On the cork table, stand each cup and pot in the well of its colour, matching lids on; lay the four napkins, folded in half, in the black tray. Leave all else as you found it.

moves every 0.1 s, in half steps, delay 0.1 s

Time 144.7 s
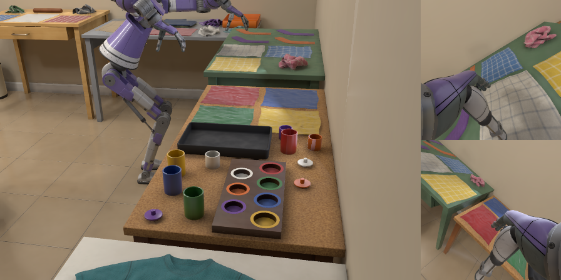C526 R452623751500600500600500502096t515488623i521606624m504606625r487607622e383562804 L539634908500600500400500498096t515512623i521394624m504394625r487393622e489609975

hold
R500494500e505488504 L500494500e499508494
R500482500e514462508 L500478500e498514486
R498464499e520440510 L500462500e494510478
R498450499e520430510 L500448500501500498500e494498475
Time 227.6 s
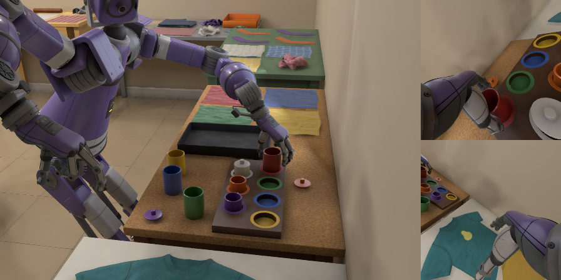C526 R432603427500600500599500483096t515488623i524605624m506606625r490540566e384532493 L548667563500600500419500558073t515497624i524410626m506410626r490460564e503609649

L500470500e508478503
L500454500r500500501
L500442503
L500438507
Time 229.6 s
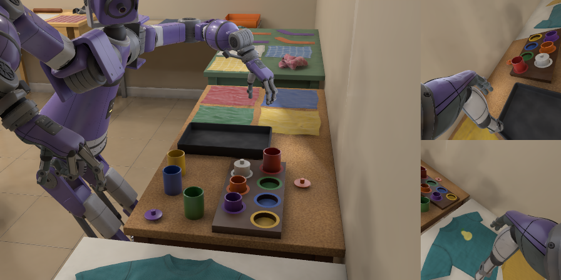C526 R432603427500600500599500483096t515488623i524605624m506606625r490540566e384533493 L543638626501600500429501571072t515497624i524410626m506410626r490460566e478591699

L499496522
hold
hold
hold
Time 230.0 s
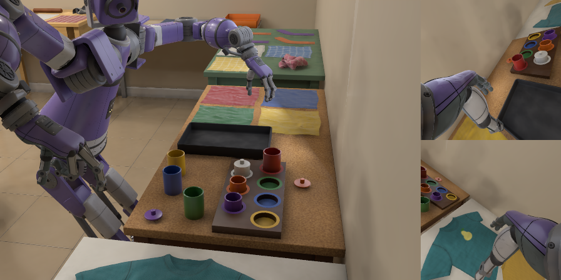C526 R432603427500600500599500483096t515488623i524605624m506606625r490540566e384533493 L542637629500600500430500571072t515497624i524410626m506410626r490460566e475591701

hold
R504506498500500497500
R512518494499500494500
R522532491497498490500
R533544489496498485500
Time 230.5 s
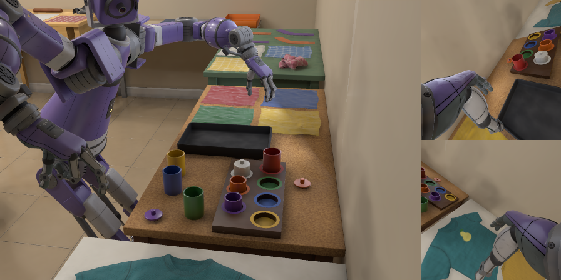C526 R434605426503600500599497483096t515488623i524605624m506606625r490540566e383534492 L542637629500600500430500571072t515497624i524410626m506410626r490460566e475591701

R544554488494498481500
R557564490494500478500
R572572494494500475500
R588576498494500475500
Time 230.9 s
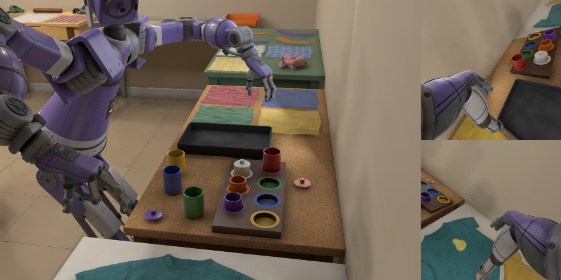C526 R445617424516599496597483484096t515488623i524605624m506606625r490540566e380543486 L542637629500600500430500571072t515497624i524410626m506410626r490460566e475591701

R606580509492500474500
R621580518492502474500
R638574533494502475500
R651566548493500480500
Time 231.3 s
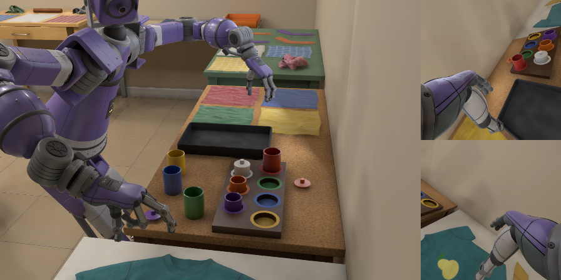C526 R468633426534594491593465485096t515488623i524605624m506606625r490540566e381559476 L542637629500600500430500571072t515497624i524410626m506410626r490460566e475591701

R664554567492498481500
R670538587491498486500
R673520606490496490500
R672506621490494493500
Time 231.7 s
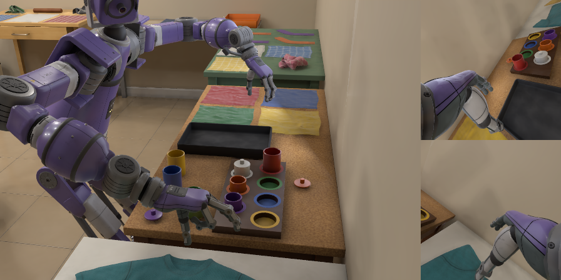C526 R502643440545589487588454488096t515488623i524605624m506606625r490540566e392578468 L542637629500600500430500571072t515497624i524410626m506410626r490460566e475591701

R659498621e611570488
R647492614500498500500e624554500
R643486616503498502500e632540511
R629494621507498508500
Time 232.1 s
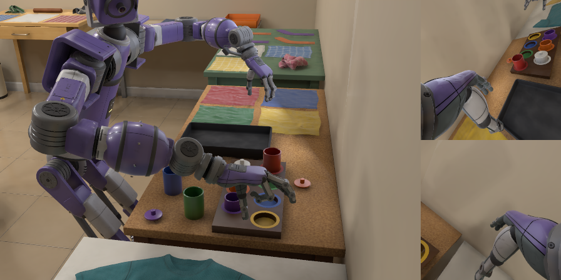C526 R534643464546588487588453492096t515488623i524605624m506606625r490540566e415592465 L542637629500600500430500571072t515497624i524410626m506410626r490460566e475590701

R610498620509498512500
R593498619510498517500
R579504621510498520500
R566506622510498523500
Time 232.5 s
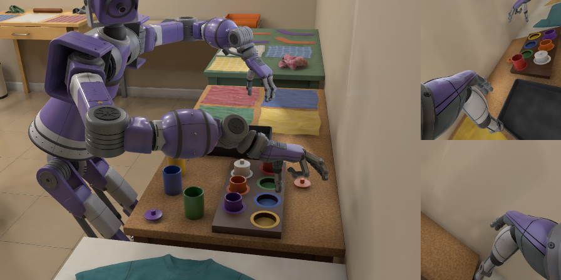C526 R555643489537593493592463490096t515488623i524605624m506606625r490540566e441598471 L542637629500600500430500571072t515497624i524410626m506410626r490460566e475590701

R553504619508496523500
R544498622506494525500
R530496614502492524500e579480561
R520494607502490521500
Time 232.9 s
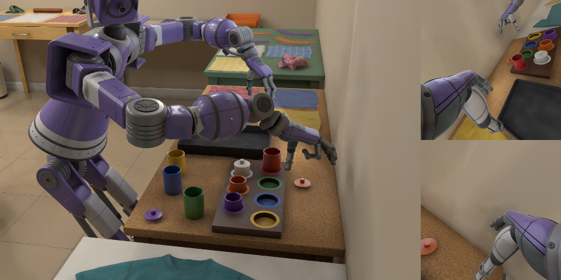C526 R566643517518598499598482493096t515488623i524605624m506606625r490540566e465597486 L542637629500600500430500571072t515497624i524410626m506410626r490460566e475590701

R513490600500490520500
R506492586501492518500
R503490577501492516500
R499492559499494512500e528484536
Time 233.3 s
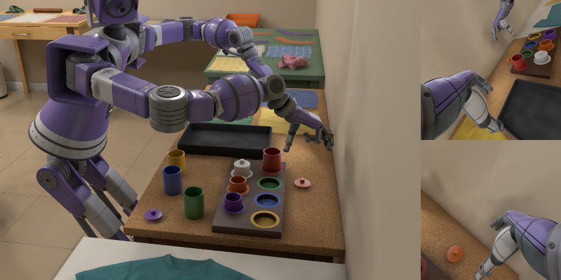C526 R567642534506600500600494498096t515488623i524605624m506606625r490540566e473595495 L542637629500600500430500571072t515497624i524410626m506410626r490460566e475590701

R498494543498494509500e520484527
R499494529501496506500
R498500516
hold
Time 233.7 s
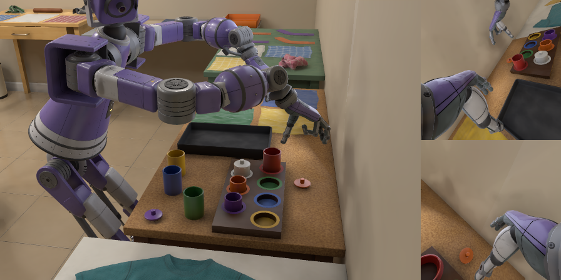C526 R566641542500600500600500502096t515488623i524605624m506606625r490540566e478592501 L542637629500600500430500571072t515497624i524410626m506410626r490460566e475590701

hold
hold
R502508501499500502500t500504501i500493501m500496500
R502518501t500510501i500487501m500490500
R502526501t500511501i500486501m500488500
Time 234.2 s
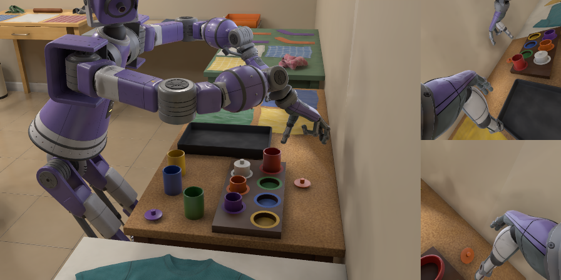C526 R566642543500600500600500502096t515490624i524601625m506604625r490540566e478592502 L542637629500600500430500571072t515497624i524410626m506410626r490460566e475590701

R502528501t500513500i500489500m500488500
R503528502t500512500i500489500m500488500
R503528502t500513500i500489500m500488500
R503528502t500514500i500489500m500488500
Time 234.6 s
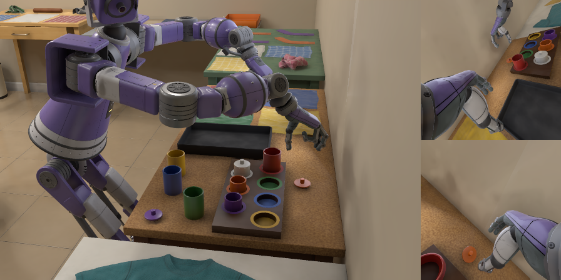C526 R567648543499600500600500502062t515508624i524583626m506586625r490540566e478596503 L542637629500600500430500571072t515497624i524410626m506410626r490460566e475590701

R502528501t500512500i500488500m500488500
R502528501t500510500i500495500m500488500
R502530504t500507500i500494500m501495500
R502528504t500502500m501495500
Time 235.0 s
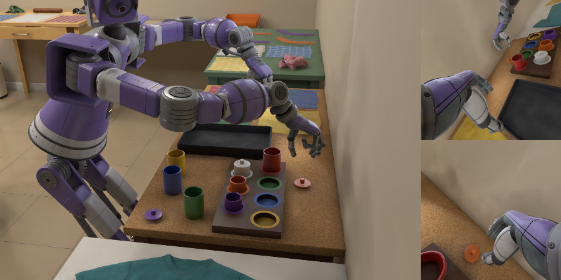C526 R567654544500600500600500502037t515521624i524573626m506573625r490540566e479599504 L542637629500600500430500571072t515497624i524410626m506410626r490460566e475590701

R503528502t500503500
R503528502t500503499i500497499m500496499r500500499
R503528502t500501500i500500499m500499500r499500500
R502528501r500500501e501510506
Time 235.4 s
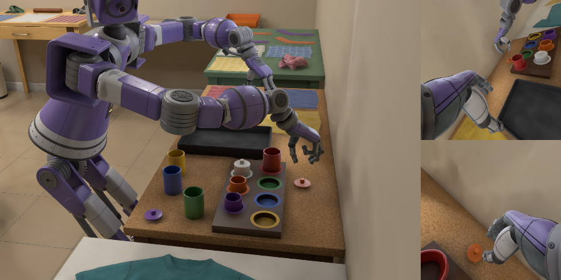C526 R568659544500600500600500502031t515524624i524569625m507570625r490540566e479601506 L542637629500600500430500571072t515497624i524410626m506410626r490460566e475590701

R502528501i500501500r500500501e501510506
R503528502e501512508
R503528502e501510508
R503526502498500499500t500501500
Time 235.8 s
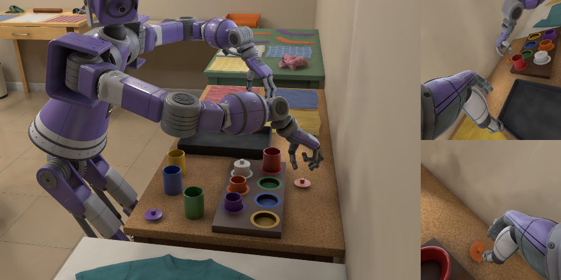C526 R568665545500600500600500502033t515523624i524570625m507570625r490540567e479604507 L542637629500600500430500571072t515497624i524410626m506410626r490460566e475590701

R502522501
hold
R500504500
hold
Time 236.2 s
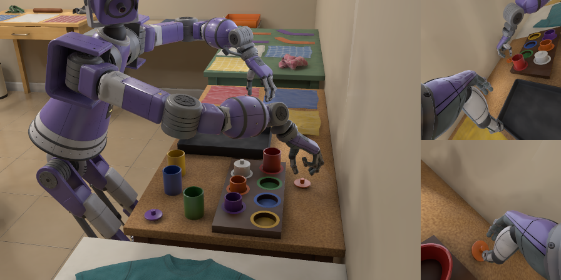C526 R569668545500600499600500502032t515524624i524570625m507570625r490540567e480605509 L542637629500600500430500571072t515497624i524410626m506410626r490460566e475590701

hold
R499510502t500502500i500501501m500499500r500500499
R499520502t500506499i500499500m499497499r500500498
R500528500t500501500i500501500m500499500r500500499
R500526500i500498500
R498526499r500500501
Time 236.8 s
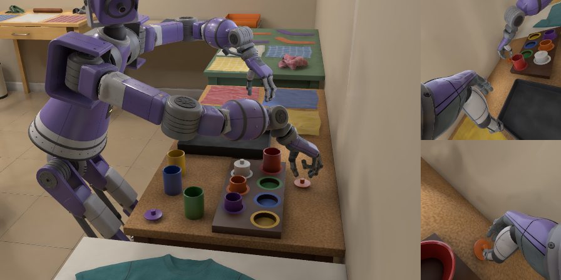C526 R569672545500600499600500502028t515527624i524570625m506568625r490540565e479608510 L542637629500600500430500571072t515497624i524410626m506410626r490460566e475590701

R498522499
R500514500
hold
hold
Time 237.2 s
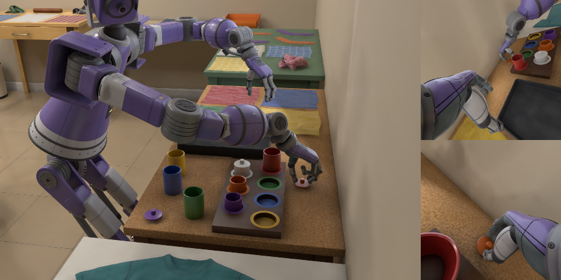C526 R569676545500600499600500502029t515525624i524569625m507569625r490540566e479610511 L542637629500600500430500571072t515497624i524410626m506410626r490460566e475590701

Rt500503500i500497500m500497500
Rt500505500i500495500m500495500
Ri500495500m500495500
Rt500504500i500494500m500495500
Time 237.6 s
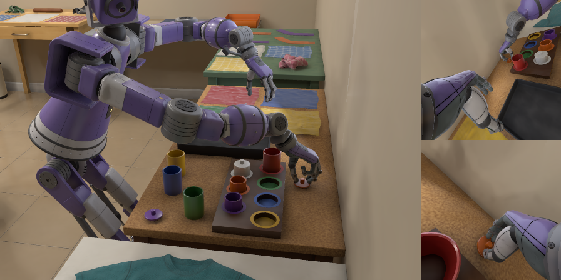C526 R569676545500600499600500502022t515528624i524565626m507565625r490540566e479610511 L542637629500600500430500571072t515497624i524410626m506410626r490460566e475590701

Rt500504500i500494500m500495500
Rt500504500i500494500m500495500
Rt500504500i500494500m500495500
Rt500504500i500494500m500495500
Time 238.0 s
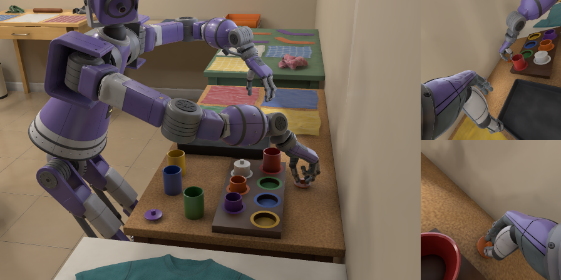C526 R569676545500600499600500502011t515533624i524558626m507559625r490540566e479610511 L542637629500600500430500571072t515497624i524410626m506410626r490460566e475590701

Rt500504500i500494500m500494500
Rt500501499i499498499m500499499
Rt500506498i499498498m499498498r500500499
Rt501511496i499497498m499496497r500500497
